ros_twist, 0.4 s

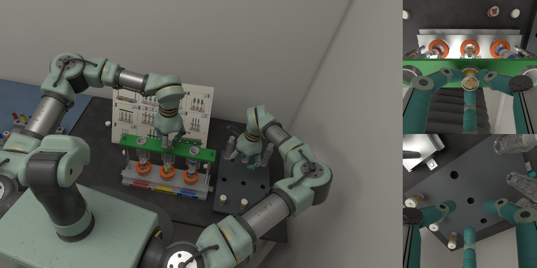R 556 -279 150, 0 1 -100, 64 -77 0, 44, tips 0 -30 146, 26 15 146, -26 15 146. L 455 -11 245, 0 0 -100, 64 -77 0, 23, tips 0 21 146, 17 -10 146, -16 -9 146. Base. Camera -136 -253 1008, 66 14 -74, 32 -94 10

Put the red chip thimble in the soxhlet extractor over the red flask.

right_twist: {linear: {x: 0.000, y: 0.000, z: 0.000}, angular: {x: 0.00, y: 0.00, z: 0.00}}
right_gripper: {position: 0.043}
right_thumb: {thumb_x: 0.000, thumb_y: 0.000, thumb_z: 0.000}
right_index: {index_x: 0.000, index_y: 0.000, index_z: 0.000}
right_middle: {middle_x: 0.000, middle_y: 0.000, middle_z: 0.000}
left_twist: {linear: {x: 0.018, y: 0.000, z: 0.062}, angular: {x: 0.00, y: 0.00, z: 0.00}}
left_gripper: {position: 0.035}
left_thumb: {thumb_x: 0.000, thumb_y: 0.011, thumb_z: 0.000}
left_index: {index_x: 0.010, index_y: -0.007, index_z: 0.000}
left_middle: {middle_x: -0.013, middle_y: -0.010, middle_z: 0.000}
cmd_vel: {linear: {x: 0.000, y: 0.000}, angular: {z: 0.000}}
